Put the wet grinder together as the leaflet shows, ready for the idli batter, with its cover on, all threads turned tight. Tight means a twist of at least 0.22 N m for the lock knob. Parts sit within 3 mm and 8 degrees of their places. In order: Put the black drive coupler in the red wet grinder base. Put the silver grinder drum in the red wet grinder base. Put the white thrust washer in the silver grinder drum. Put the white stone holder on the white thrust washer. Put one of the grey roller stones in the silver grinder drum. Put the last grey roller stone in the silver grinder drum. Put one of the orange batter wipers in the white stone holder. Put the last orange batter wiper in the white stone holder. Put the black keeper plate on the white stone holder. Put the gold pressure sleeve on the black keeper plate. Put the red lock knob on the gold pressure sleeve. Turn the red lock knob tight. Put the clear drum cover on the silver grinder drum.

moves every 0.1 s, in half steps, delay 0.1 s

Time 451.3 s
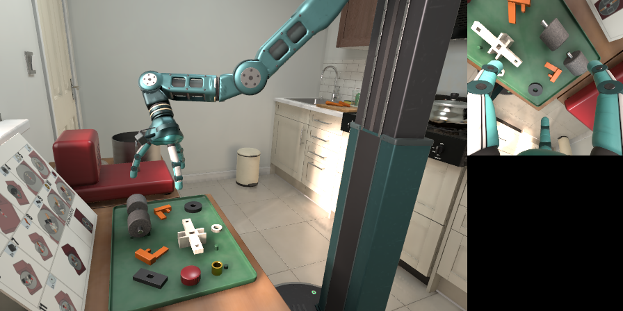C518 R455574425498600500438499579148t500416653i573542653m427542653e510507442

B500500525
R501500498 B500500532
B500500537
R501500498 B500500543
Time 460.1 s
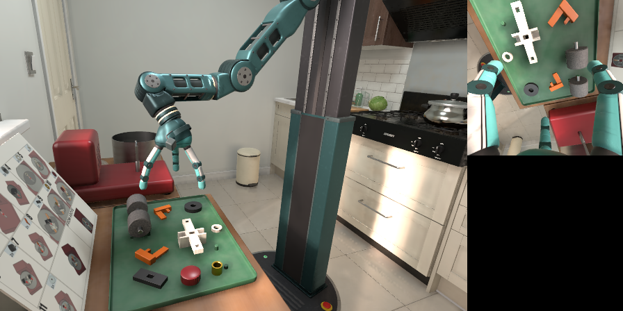C518 R462574420499600499407499537148t500416653i573542653m427542653e501507462

R502500501500502500500
R504494511500514500500t500506500i495497500m505497500
R507490521500532500500t500512500i490494500m510494500
R512482539498550499500t500511500i490494500m510494500
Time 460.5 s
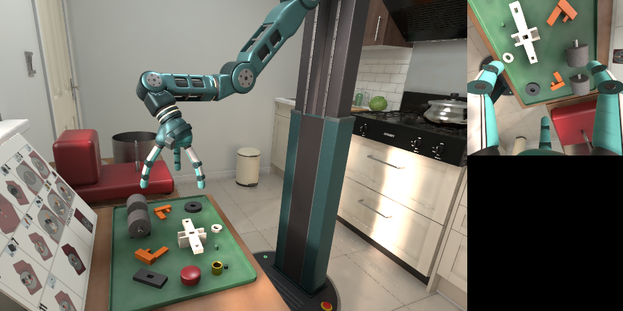C518 R463573422498600500412499547139t500422653i567539653m433539653e504510465

R520476554498564499500t500509500i491495500m509495500
R527474564498572499500t500506500i491495500m509495500
R528476567498574499500t500505500i491495500m509495500
R525484563500572500500t500505500i491495500m509495500
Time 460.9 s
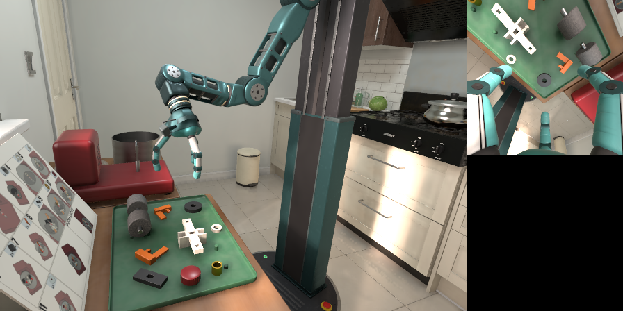C518 R468567434499600499444500583114t500433653i556532653m444532653e517521478

R520492556501566498500t500507500i491495500m509495500
R514502545501554498500t500508500i490495500m509495500
R511512532501542498500t500508500i490494500m510494500
R507518519501526498500t500508500i490494500m510494500
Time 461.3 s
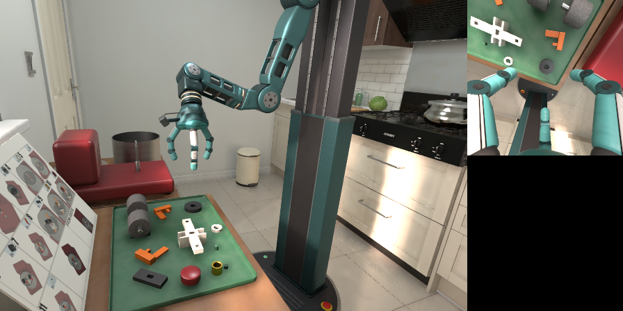C518 R471567444500600499482501598092t500441653i545526653m455526653e528525485

R503518508501512498500t500508500i496498500m504497500
R501512503t500508500i495497500m505497500
Rt500509500
Rt500502499i496498499m504498499
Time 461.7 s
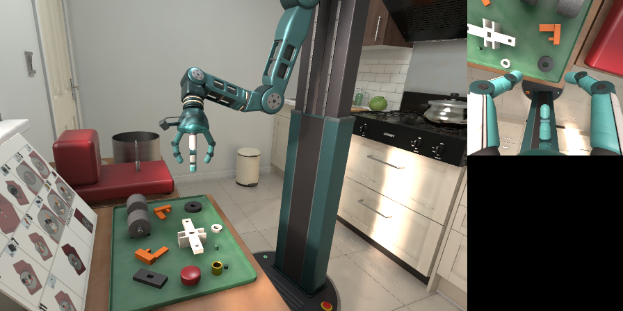C518 R472570445500600500487500599075t500452653i538522653m462522653e529526486

Rt500509499i486492497m514492497
Rt500504500i499500500m501500500
R500508500t500508499i494497499m506497499e502508501
R500522500t500500501i506504501m494504501e502522501
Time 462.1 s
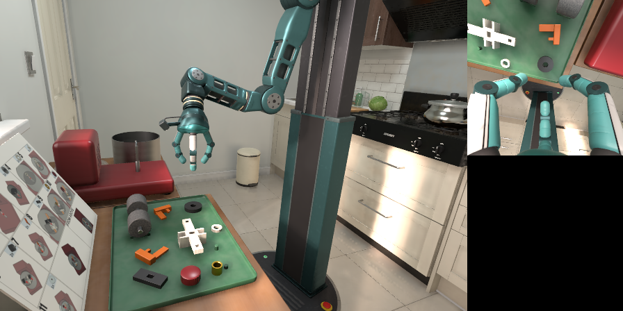C518 R472571445500600500487500599059t500460652i531518652m468518652e529526486

R500538500t500499500e502536501
R500550500e502542501
R500552500e502544501
R500546500e502544501
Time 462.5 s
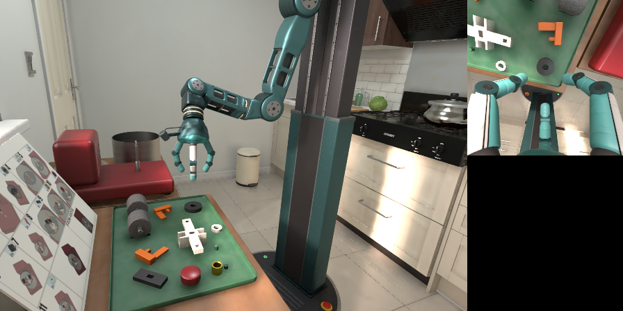C518 R472580445500600500487500599068t500458652i536521652m464521652e530534486

R500544500e502544501
R500542500e500544500
R500542500e500544500
R500542500e500544500
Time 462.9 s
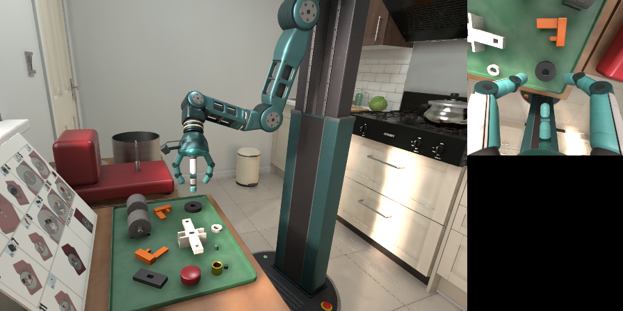C518 R472590445500600500487500599068t500458652i536521652m464521652e530544486

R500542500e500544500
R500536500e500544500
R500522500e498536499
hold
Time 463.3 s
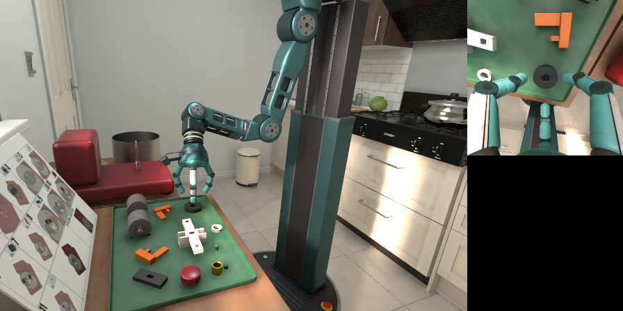C518 R472597445500600500487500599068t500458652i536521652m464521652e530552486

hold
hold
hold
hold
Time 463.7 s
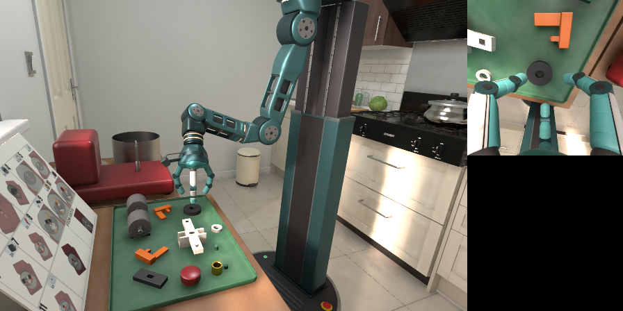C518 R472596445500600500487500599068t500458652i536521652m464521652e529553486

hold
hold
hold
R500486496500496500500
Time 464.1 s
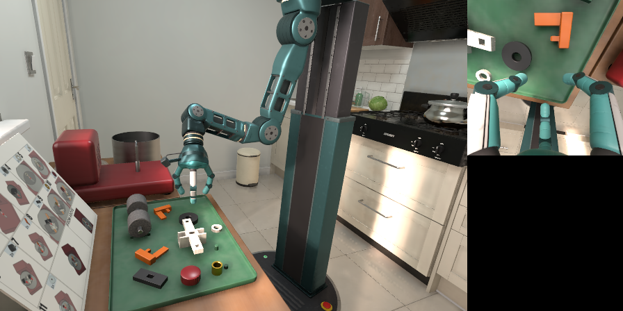C518 R472597445500600500487500599068t500458652i536521652m464521652e529553486

R499472488500490500500
R498464468500472500500
R498468448500456500500
R495486437500450500500
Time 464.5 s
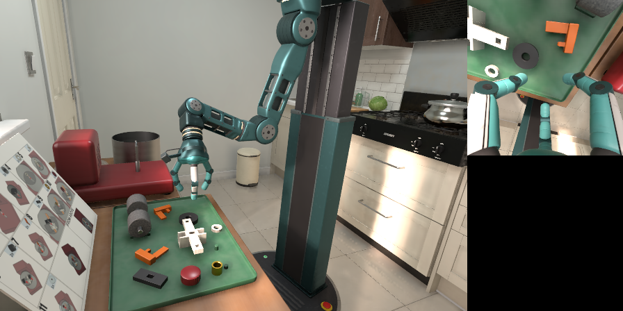C518 R471590439500600500469500595068t500458652i536521652m464521652e524551482

R496508438500454500500
R498524453500464500500
R499530470500474500500
R500528487500486500500
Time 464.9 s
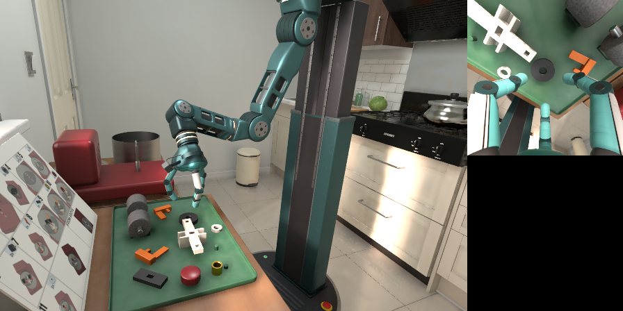C518 R471595428500600500443500582068t500458652i536521652m464521652e518547476

R500520496
hold
R500504500
hold
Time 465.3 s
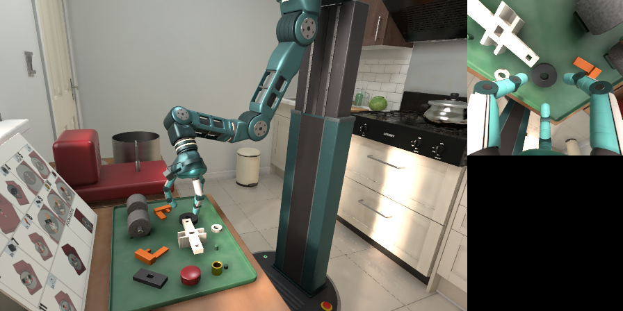C518 R471597428500600500443500582068t500458652i536521652m464521652e517547475

R500500500
R500502500
R498512495
R498526490498500499500
R500534491
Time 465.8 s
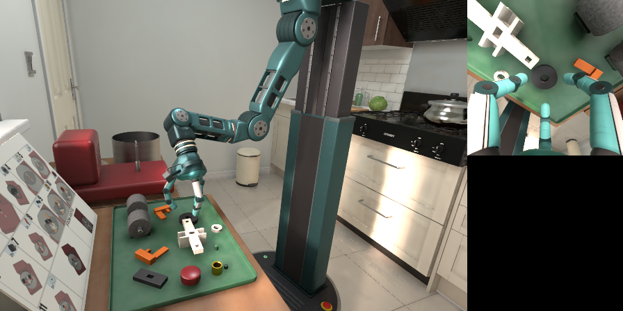C518 R470599427500600500443500582068t500458652i536521652m464521652e517547475

R500538496
R500534500
R500524500
R502512501
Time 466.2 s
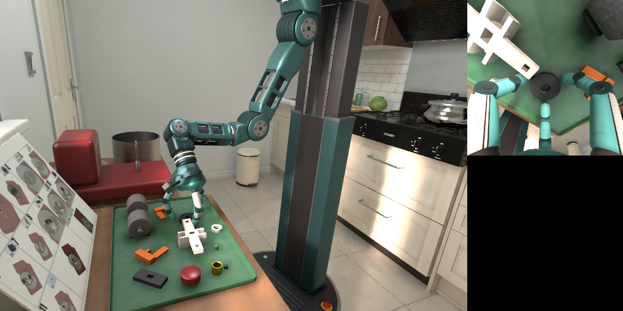C518 R471606426500600499443501582068t500458652i536521652m464521652e517547475

R500504500
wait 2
R500500500t500503500i498499500m502499500
Rt500505500i496498500m504498500
hold
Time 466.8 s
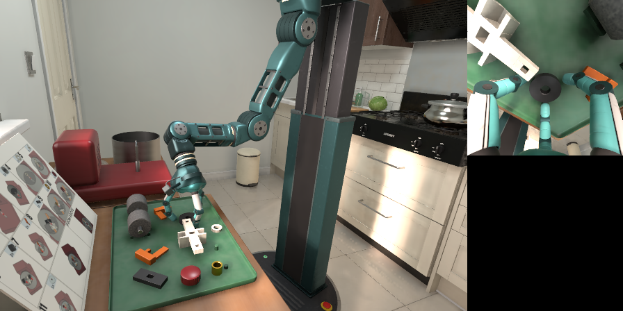C518 R471607426500600499443501582066t500459652i536521652m464521652e517547475

Rt500505500i496498500m504498500
Rt500505500i496498500m504498500
Rt500505500i496498500m504498500
Rt500505500i496498500m504498500
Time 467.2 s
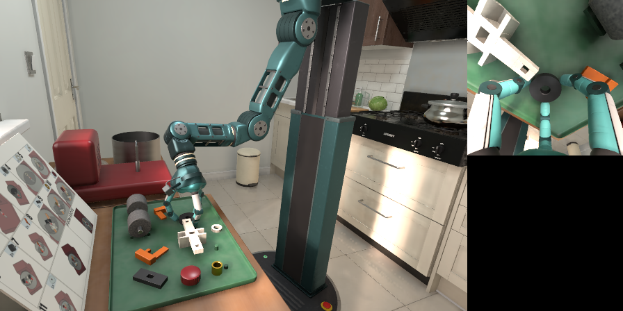C518 R471607426500600499443501582055t500465652i531518652m469518652e517547475

Rt500501500i499500500m501500500
Rt500508498i490494497m510494497
Rt500516494i479488491m521488491
R500498500t500522491i472484487m528484487
R500486500
R500470500
R500462500
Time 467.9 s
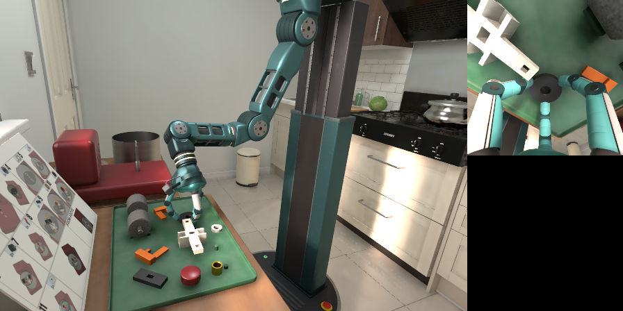C518 R471604426500600499443501582049t500468652i529517652m471517652e517547475

R500462500
R500468500
R500478500
R500488500
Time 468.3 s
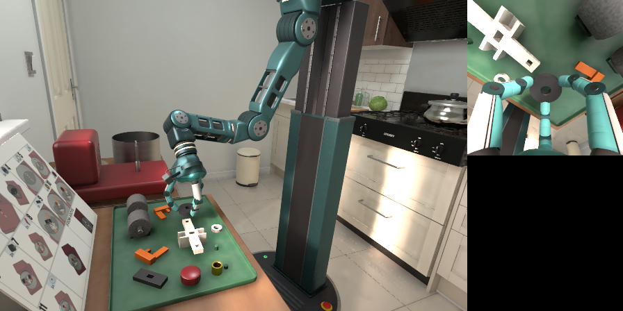C518 R471598426500600499443501582049t500468652i529517652m471517652e517547475

hold
hold
hold
R497480505498502504500
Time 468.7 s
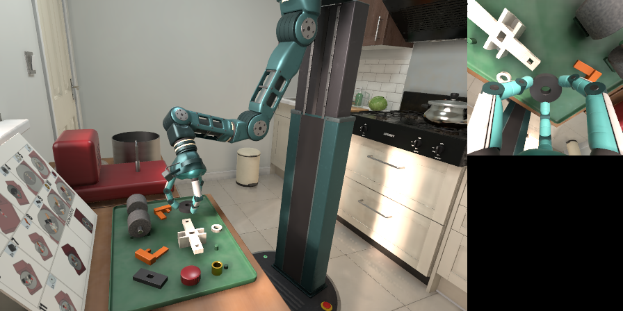C518 R471597426500600499443501582049t500468652i529517652m471517652e517547475

R492460512494506508500
R478440527484516519500
R463430544477526529500
R449428560475532533500
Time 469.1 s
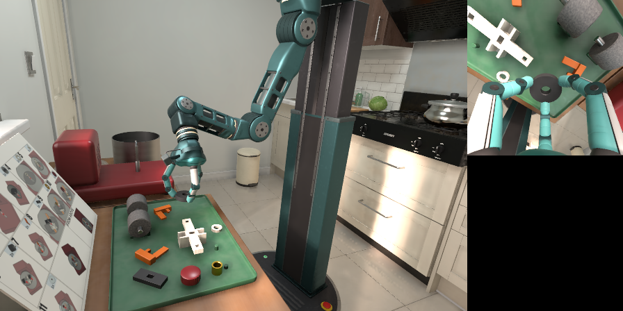C518 R466585431487599490452502588049t500468652i529517652m471517652e521550480

R441434567478536527500
R433442570485538517500
R430450571492538507500
R428454572496536503500
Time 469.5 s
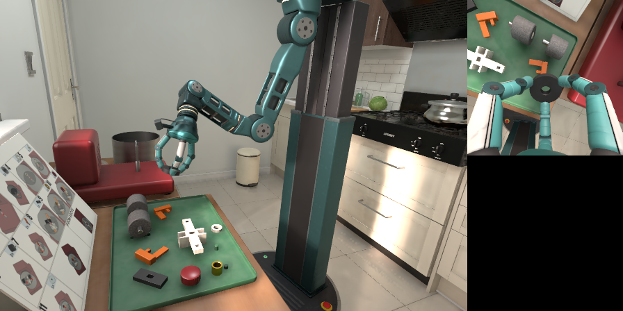C518 R450571448470594485479509597049t500468652i529517652m471517652e522551486

R427456573497536501500
R426460575498536499500
R425464577496536498500
R425468577497536496500
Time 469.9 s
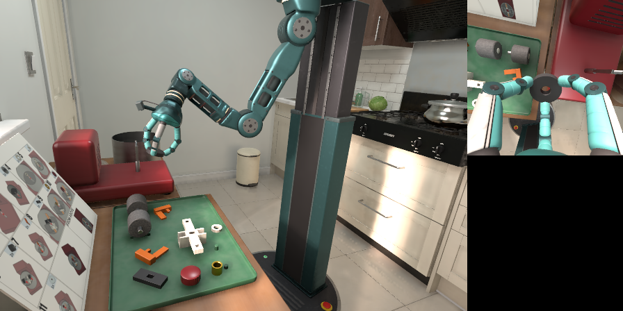C518 R436564462468594490502511599049t500468652i529517652m471517652e511546490

R425472577499534493500
R424478574502532481500
R429484570503530470500
R439494557504526464500
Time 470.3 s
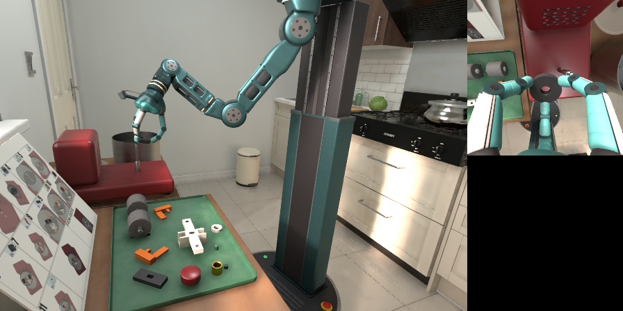C518 R421560478479598497526509596049t500468652i529517652m471517652e496537495

R452502544502520463500
R471508528502512472500
R486510515502506486500
R496508505503502495500
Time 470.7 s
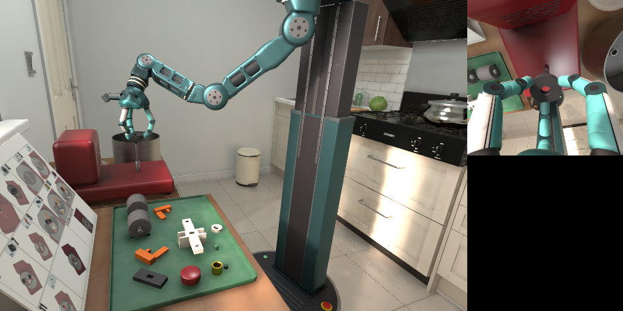C518 R415561485499600500537500593049t500468652i529517652m471517652e484525497

hold
hold
R500500500
R500502500
